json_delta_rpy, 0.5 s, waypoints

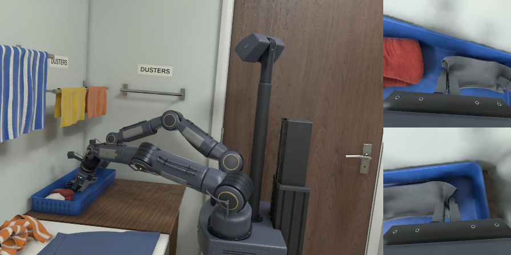R 750 -314 38, 52 4 -85, 0 -100 -4, 9. L 749 -134 36, 51 -28 -81, 0 -95 33, 4. Base. Camera 131 1373 552, 8 -99 -13, -99 -9 8

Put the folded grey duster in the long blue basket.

{"right": {"position": {"x": 0.2, "y": -0.1, "z": -4.5}, "rotation": {"roll": -0.2, "pitch": 0.0, "yaw": 0.0}, "grip": 0.00}, "left": {"position": {"x": 0.8, "y": 0.2, "z": -3.1}, "rotation": {"roll": 0.0, "pitch": -0.1, "yaw": 0.0}, "grip": 0.00}, "base": {"forward": -0.1, "left": -0.1, "turn_left": 0.0}}
